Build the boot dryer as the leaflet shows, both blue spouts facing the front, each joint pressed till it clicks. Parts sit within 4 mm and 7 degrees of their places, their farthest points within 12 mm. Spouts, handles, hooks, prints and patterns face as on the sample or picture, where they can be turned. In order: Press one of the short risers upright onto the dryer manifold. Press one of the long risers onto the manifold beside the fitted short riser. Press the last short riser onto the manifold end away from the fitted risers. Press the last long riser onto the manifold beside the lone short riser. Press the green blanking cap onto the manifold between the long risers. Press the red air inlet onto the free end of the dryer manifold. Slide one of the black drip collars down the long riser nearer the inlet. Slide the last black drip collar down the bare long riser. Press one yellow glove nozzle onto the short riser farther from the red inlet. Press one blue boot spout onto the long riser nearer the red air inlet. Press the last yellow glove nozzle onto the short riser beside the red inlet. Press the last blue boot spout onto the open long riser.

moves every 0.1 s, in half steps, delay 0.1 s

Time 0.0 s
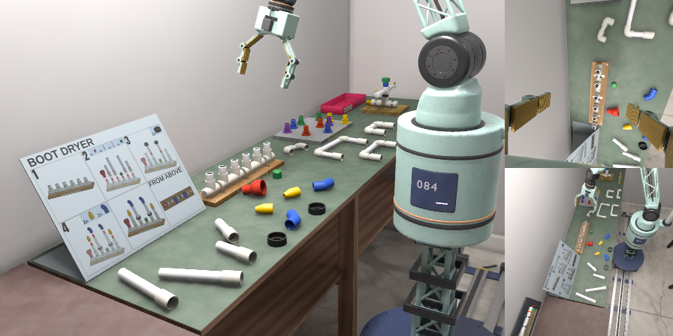C520 R505577688470595494576520438176e586404644

hold
R500496500
R500484500e500486500
R500470500e498470501
R500456500e500458500
R500448500e504454496
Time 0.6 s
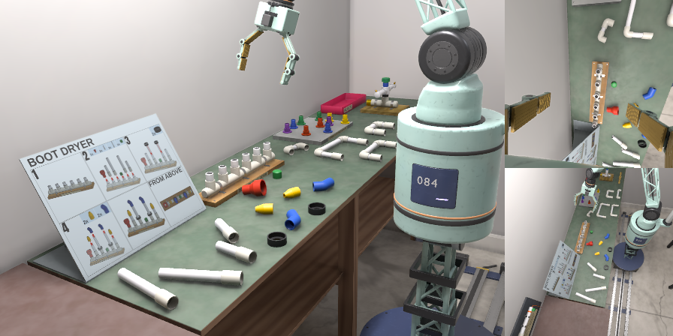C520 R505573688470595494576520438176e586401644

R500448500e504454496
R500456500e500456500
R500458500e498458501
R500458500e498458501
R500456500e500458500
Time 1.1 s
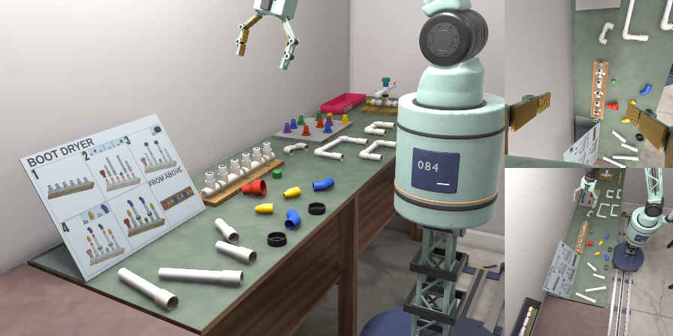C520 R505560688470595494576520438176e587389643

R500458500e500458500
R500458500e500458500
R500460500e498458501
R500466500e496460504
R500476500e491466509
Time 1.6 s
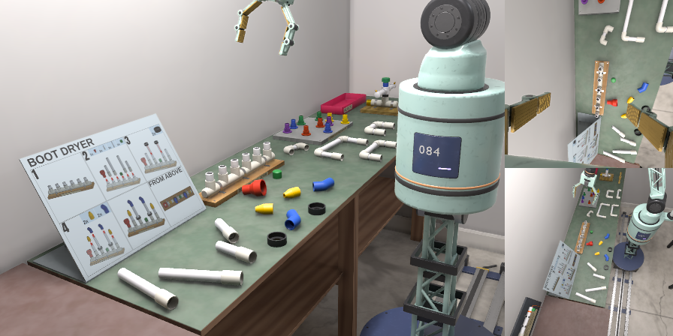C520 R505549688470595494576520438176e587378643

hold
hold
R500500500
hold
hold
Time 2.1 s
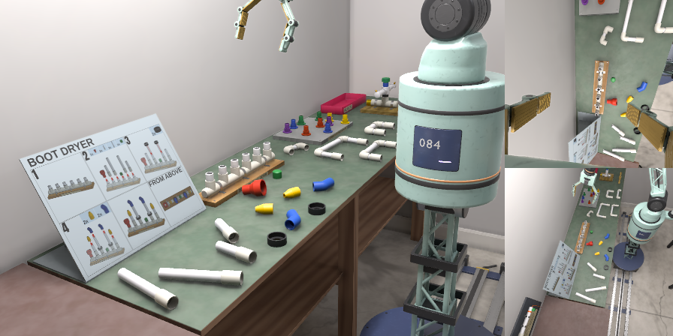C520 R506547688470595494576520438176e585374644

R497504486499496498492
R495512469496492497474
R492524448494486496500
R488536432492478493460
R484548416489472492468
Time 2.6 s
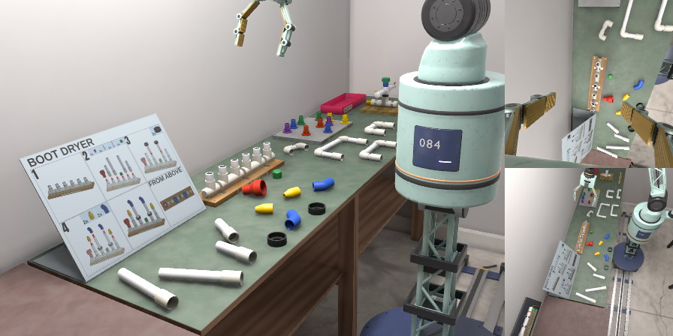C520 R504550680473596489581516444150e583375644

R483554405487470491460
R485556404485470492473
R484556403485470492463
R484556403485470492500
R484556403487472491463
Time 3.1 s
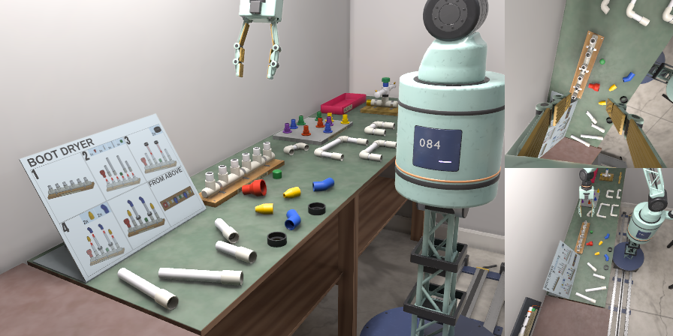C520 R500565655486595473594504467085e566382645

R484556403487472493500
R485558400486472494500
R483558401486474494500
R484556403488474495500
R483554401488474495500
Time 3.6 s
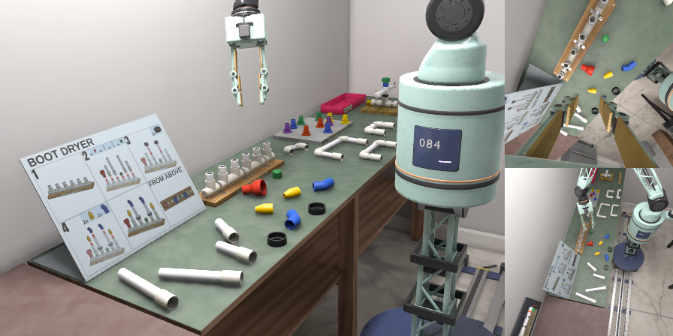C520 R495580629502593463599494492055e543394641

R483554401488474495500
R482556402489474496500
R483556401489474496500
R483554401490474498500
R482554402490474498500
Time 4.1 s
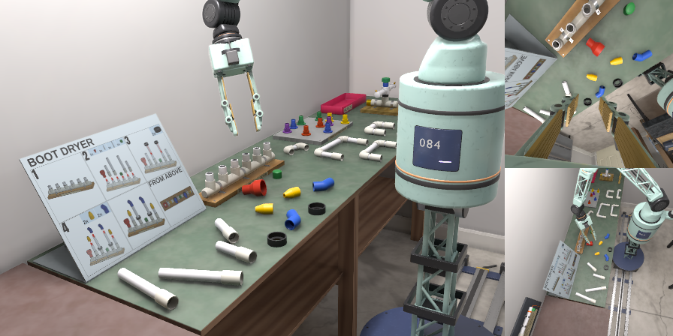C520 R491595603518589458598489517055e522409629

R482552402491474500500
R483554401489474501500
R483552399489474501500
R481552400489474501500
R481552400490476503500
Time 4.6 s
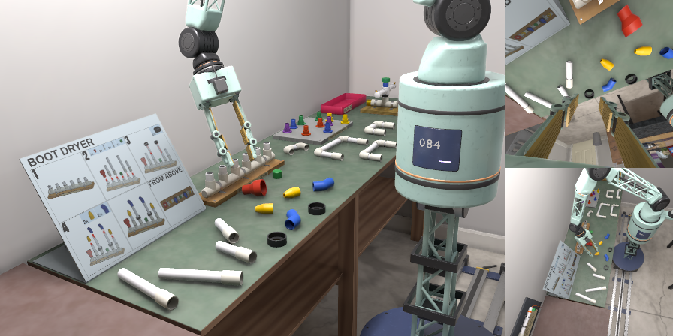C520 R486608577531586459590488542055e505425611

R481552400488476504500
R481552400487474505500
R481550400487474505500
R483550405487476505500
R485546413485478505500
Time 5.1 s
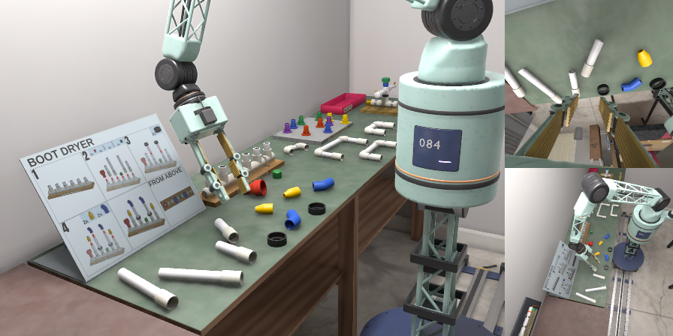C520 R481622551540582460576494564055e494442590

R487542430487482505500
R491536446490488503500
R498530465494494501500
R502526481
R501516493
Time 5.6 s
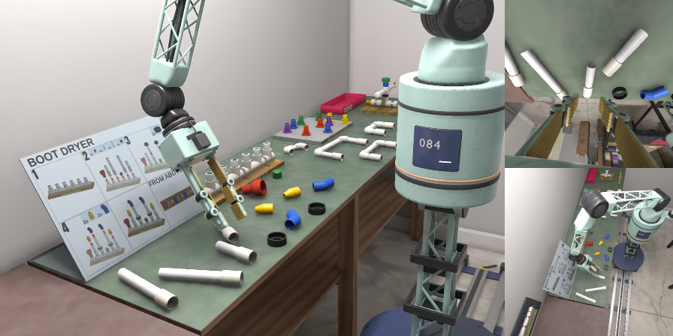C520 R479632536546580461566499575055e488456577

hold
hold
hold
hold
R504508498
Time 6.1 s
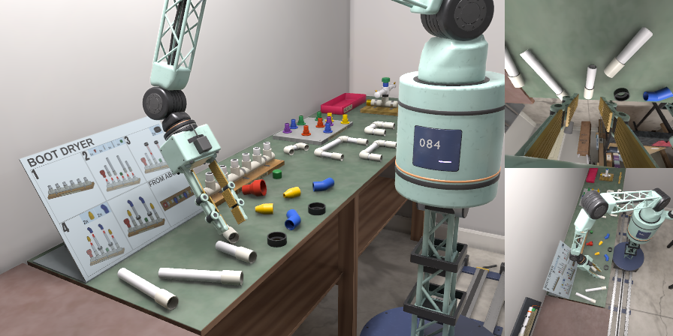C520 R479633536545580460567500574055e487457577

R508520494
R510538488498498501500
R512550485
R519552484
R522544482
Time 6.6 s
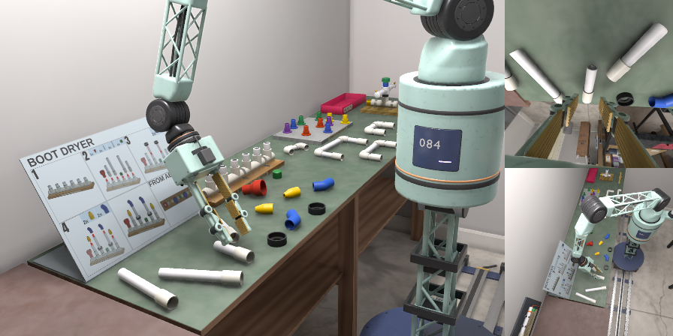C520 R482642533545580460566500575055e485463575

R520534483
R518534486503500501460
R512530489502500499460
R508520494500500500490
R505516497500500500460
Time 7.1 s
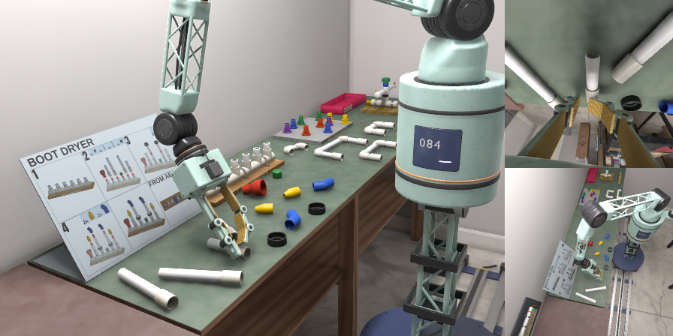C520 R486648530545580460566501575040e484469571

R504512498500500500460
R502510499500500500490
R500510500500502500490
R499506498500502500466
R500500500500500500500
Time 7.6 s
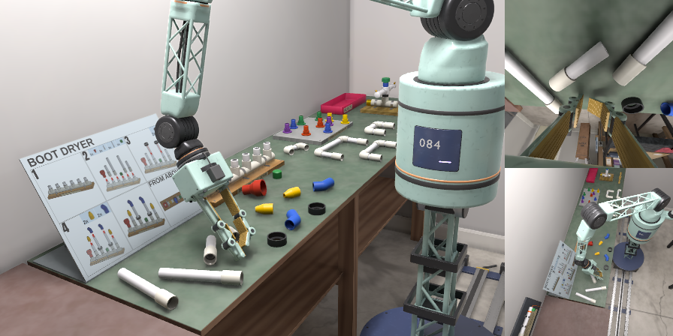C520 R486650529545580460567500575029e484470570

hold
hold
R494490505500504500512
R488482508500508500522
R481474512500516500500
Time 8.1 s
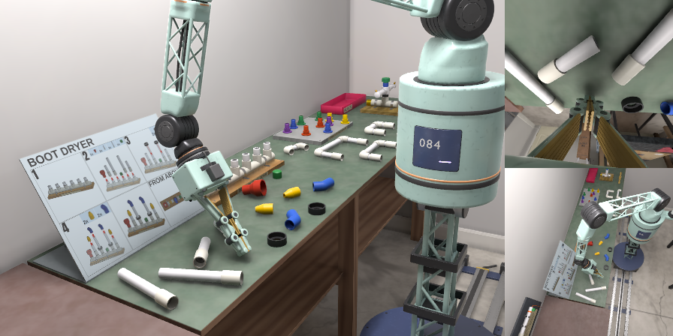C520 R486649530544580459568500574004e484470571

R477472512500522500522
R471468513499530498500
R468466512497536499511
R463470512497538499500
R462474513498538501510
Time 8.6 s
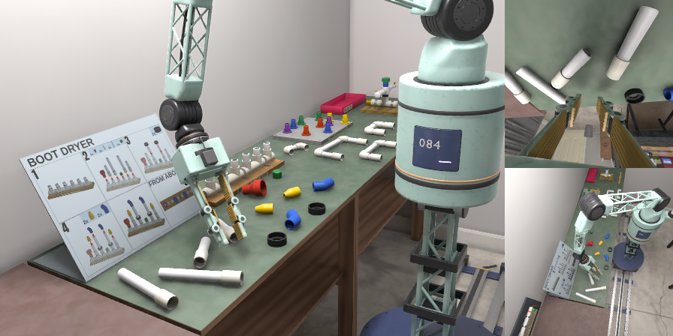C520 R479641533533580449584500554042e485462579

R462480513500538500500
R458482515500538500504
R459484516497538499500
R459488516497538499500
R465490515498536501500
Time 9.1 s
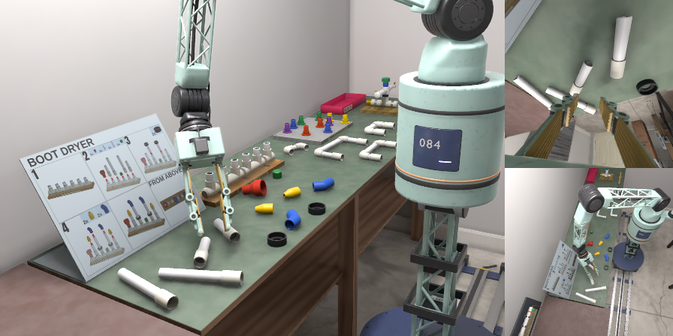C520 R468636537514579440598500522055e487456588

R471492513500532500500
R478498509500526500500
R482504505500520500500
R491512500501514502500
R496516497501508502500
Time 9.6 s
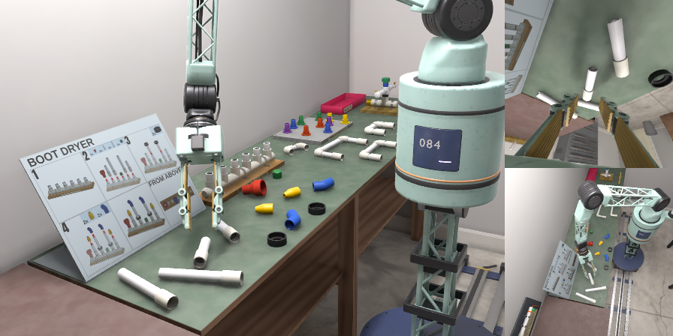C520 R461636539499579438600499498055e488454593

R500512496
hold
R500500500
hold
R500502500
R499506494
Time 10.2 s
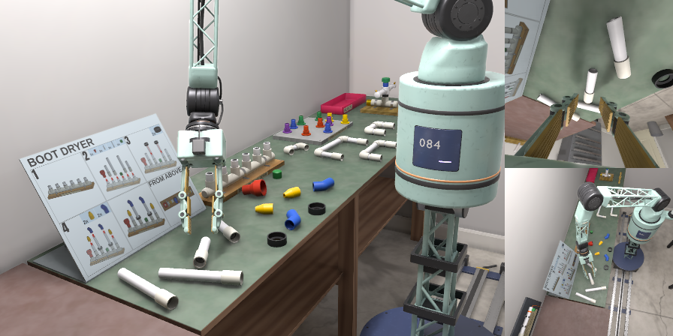C520 R461638539497579439600500496055e487455592

R498514487
R501528479
R502538472
R501538470498502501500
R498534474
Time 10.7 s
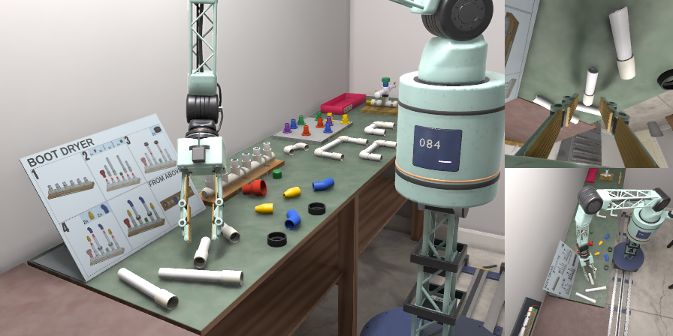C520 R461643535498579439600500496055e485460588

R499528480
R497522481500500500460
R500516487500500500460
R501510493500500500460
R501504497501500502460
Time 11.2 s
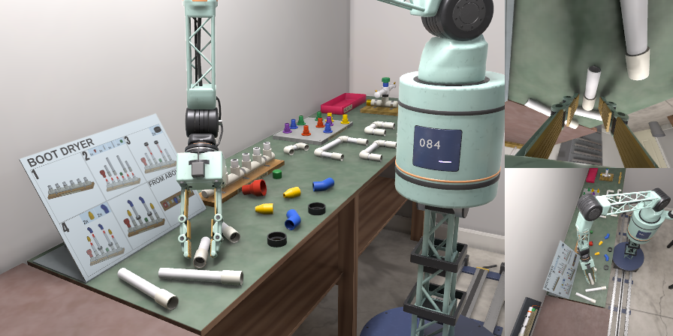C520 R461650529498579438600499495046e483467584

R499500498501500502467
hold
hold
hold
hold
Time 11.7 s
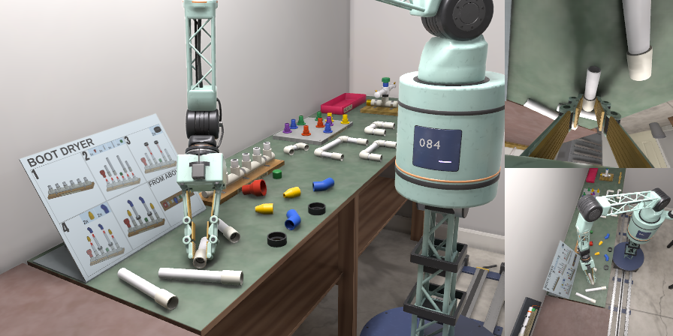C520 R461650529497579438600500495030e483467583

hold
R501486502503500501500
R501472506505498502500
R504466516513494504500
R505472527523490506500
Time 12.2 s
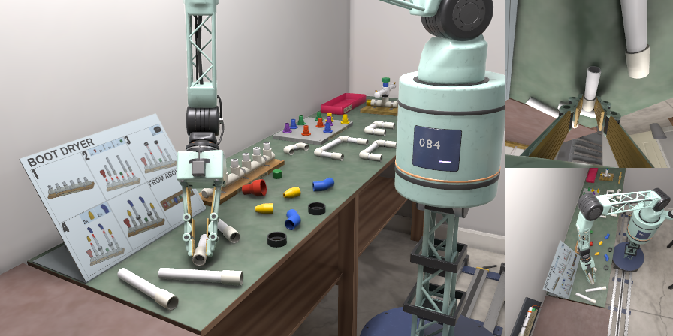C520 R461648529496580440600501496029e484464583

R506476535530486507500
R508478543536484509500
R508482552539484510500
R508482561540486509500
R510482569541488511500
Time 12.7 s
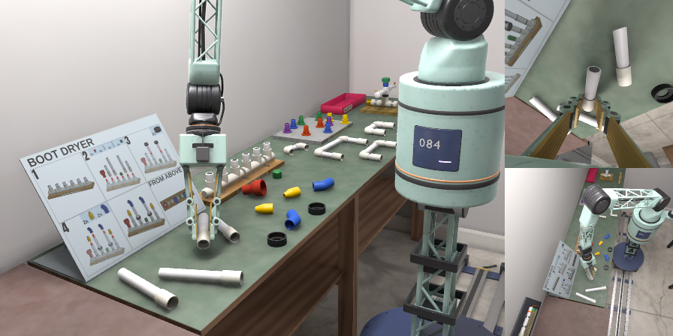C520 R463641539496592460599508509029e492449577

R511484575543488510500
R514484585543488510500
R512484590543490510500
R515484596542490512500
R518484598542490512500
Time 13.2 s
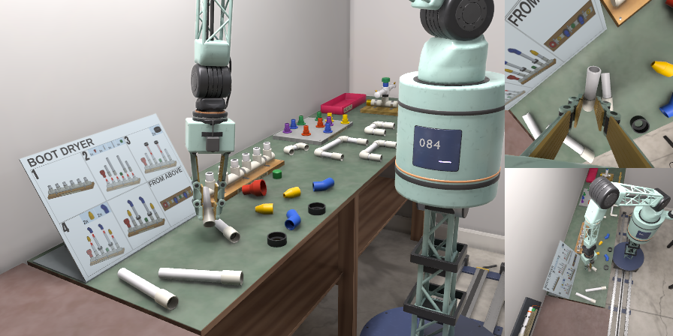C520 R465636560490599491597512523029e499437572

R519482605542490512500
R516482611542490512500
R516480615544492511500
R512478617544492511500
R512476617543490514500
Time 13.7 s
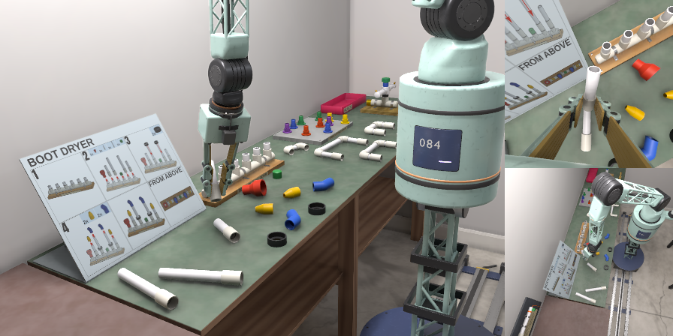C520 R468630587479595522593512536029e502433572

R509476614543490514500
R507478611543488514500
R509478606543488514500
R507482597541486515500
R505486585537484515500
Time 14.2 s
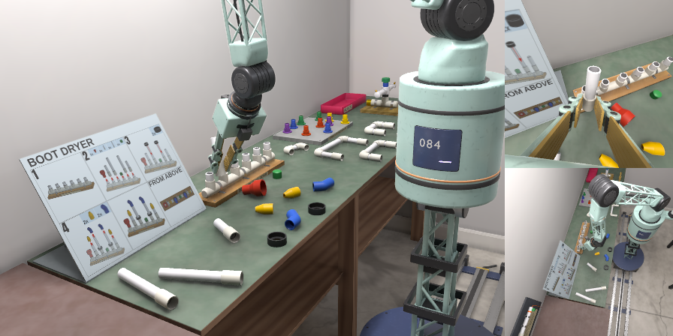C520 R471624616465581548586508550029e498438575

R503492568531484513500
R502496553529486512500
R502500539523488511500
R501506529518490509500
R503514519512492505500
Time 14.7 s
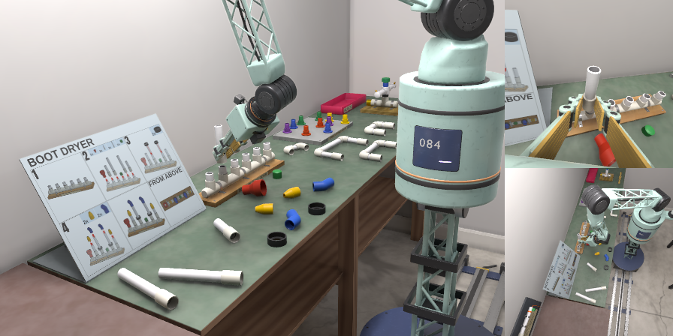C520 R472622633450563559578503563029e489453579

R502518508508494503500
R499514503
hold
hold
hold
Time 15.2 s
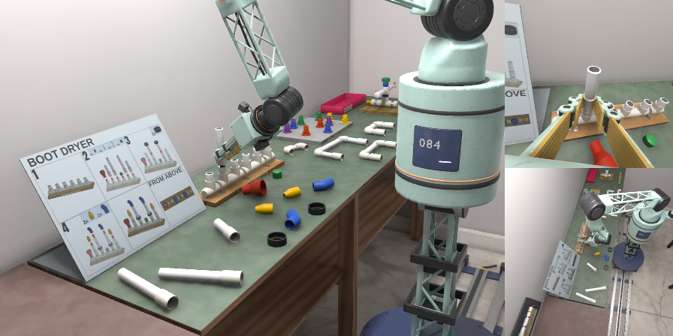C520 R472625635446558561575500566029e485462579

hold
R500504500
R500508500
R500512500
R500510500
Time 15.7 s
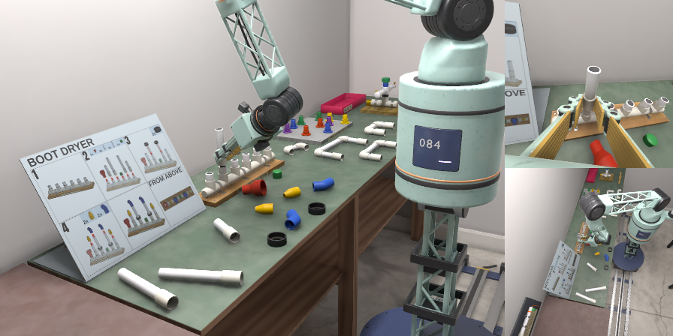C520 R472625635446559561575500566029e485463579

R500510500
R500510500
R500512500
R501512502
R501512502
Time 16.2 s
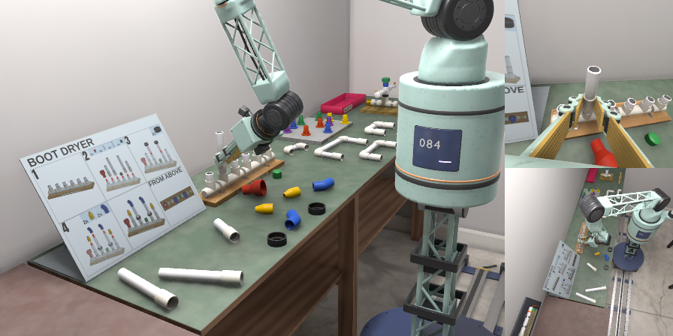C520 R472628635446559561575500566029e484466579

R500510500
R500510500
R500510500
R500510500
R500512500
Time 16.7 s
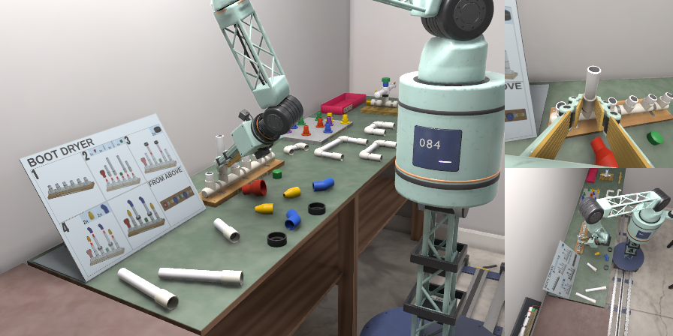C520 R472631635446559561575500566029e482469579

R500512500
R501514502500498500500
R501520502
R501524502
R498528501
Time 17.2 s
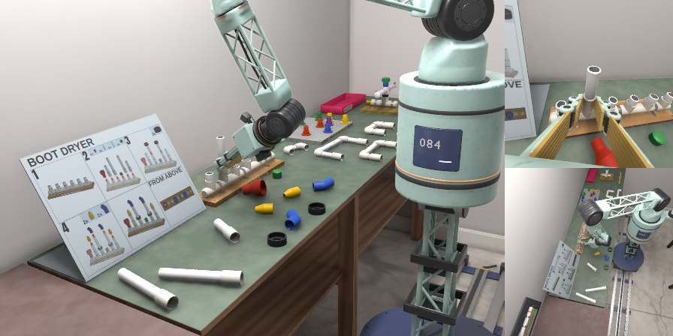C520 R472632635444557561574501567029e481473579

R499532503
R499534503
R497502499500500500500
R498502501498500496500
hold
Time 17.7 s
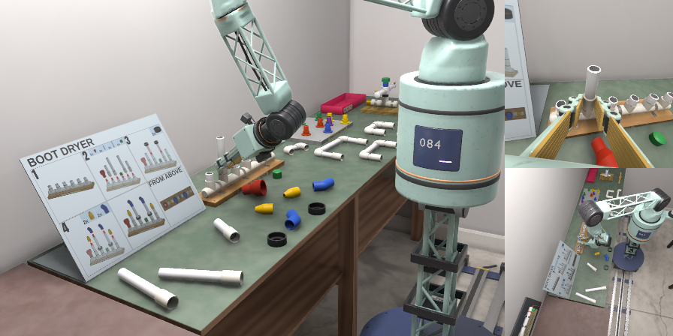C520 R472632635444556561575501567029e481473578

hold
hold
hold
R500502500499500498525
R500502500496500497500
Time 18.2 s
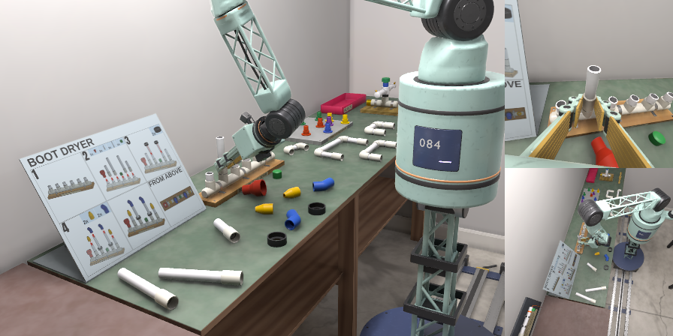C520 R472632635445557561575501566029e481472578

hold
hold
hold
hold
hold
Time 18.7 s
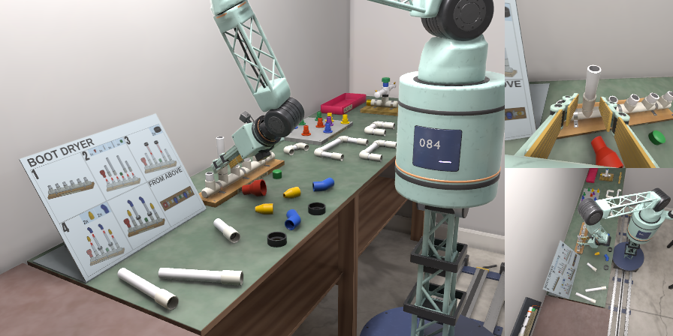C520 R472632635446558560575501566055e482471579

hold
R509492491502498499500
R515484477501496497500
R520478452497494495500
R520480434494494492500
R512486418483498488500
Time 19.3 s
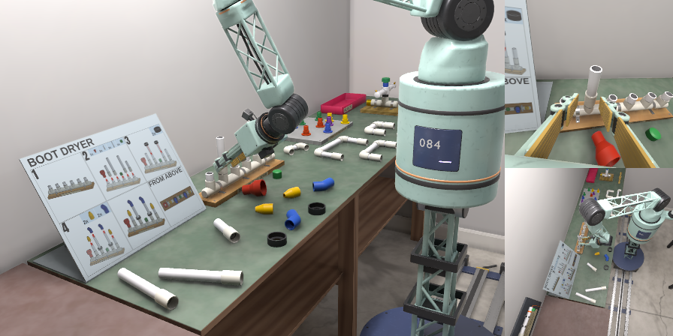C520 R475630630445560558573500569055e484468574

R504492411472504485500
R496498412465508484500
R492500412462510483500
R484502412461508481500
R481502404459506481500
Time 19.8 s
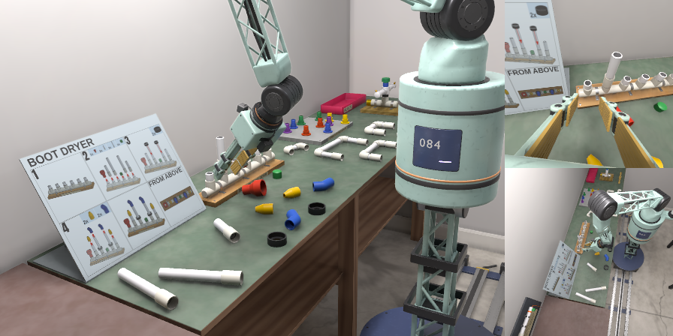C520 R476628608453576545576507565055e495448564

R475504398458506479500
R472506391460504478500
R468506388460502478500
R465504387462500479500
R462504389463498481500
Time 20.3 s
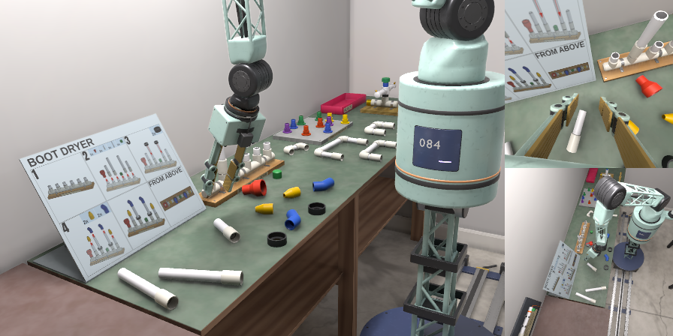C520 R470629581470593521581514557055e503433565

R458504387465496480500
R457504389467496479500
R451500386467496479500
R446496384468494476500
R442492386469492475500
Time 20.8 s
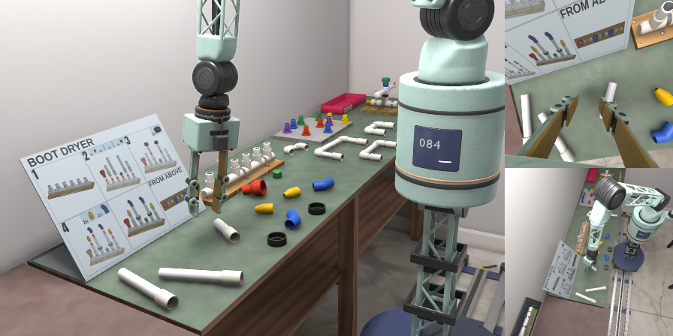C520 R462633553486599495583514554055e502435565

R446498388469492475500
R451502390469492475500
R454504391469490475500
R457506394469490473500
R458506400470488472500
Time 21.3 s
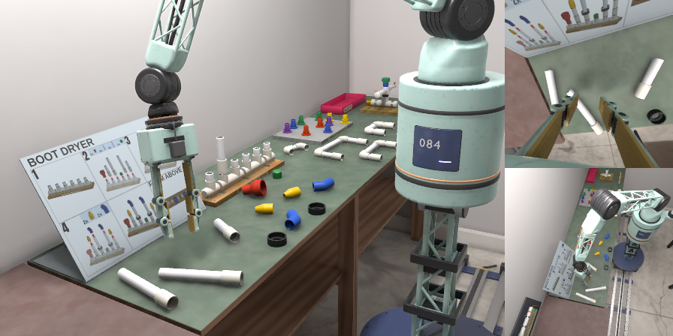C520 R449633525511596475581506558055e495448561

R459506406472486472500
R466506414473486473500
R470508423475486477500
R476512434481488485500
R480516443486490494500
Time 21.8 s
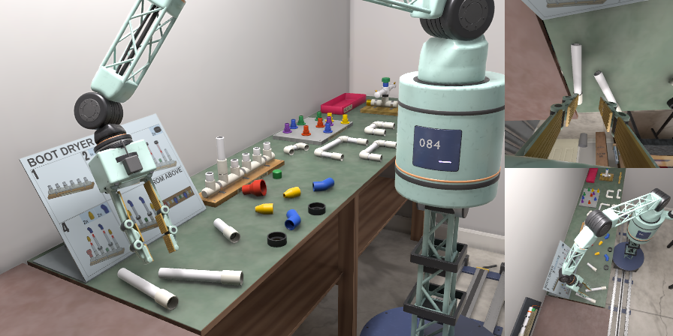C520 R439634501538584461573498568055e485477556

R491520460490494498500
R496522479
R498514492
R499504498
hold
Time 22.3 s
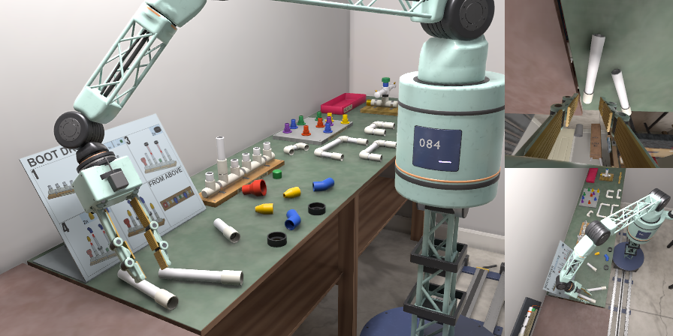C520 R437638493544580460569499572055e483490553

hold
R503506496
R507516492
R515528486498500501500
R520536481498502501500
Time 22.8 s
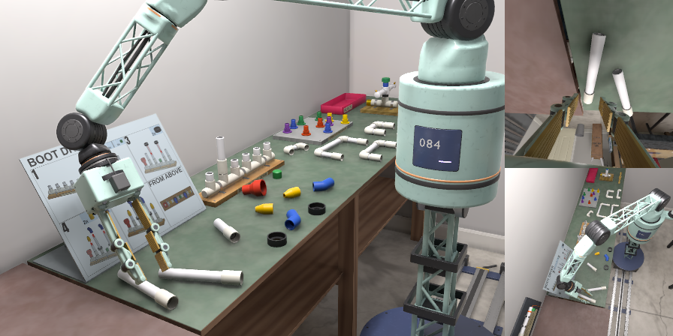C520 R438640492543580458570500572055e483490552

R521538480
R520534481
R514528484
R512522487500500500460
R509516491500500500460
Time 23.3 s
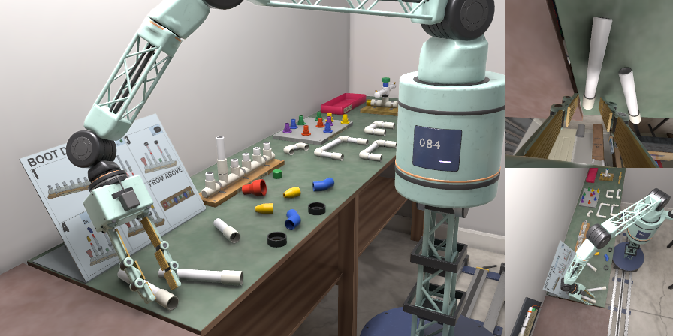C520 R442648487543580458570500571055e483495549

R506510495500500500460
R503504496498500501460
R500502500498500501468
hold
hold
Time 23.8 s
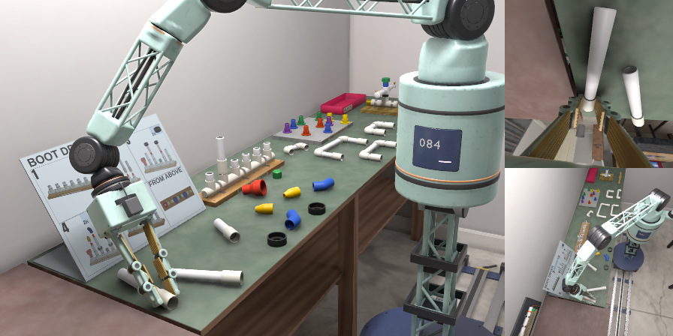C520 R444651486543580457570501571030e483496548

R500502500
hold
hold
R502488504
R507474510502500499500
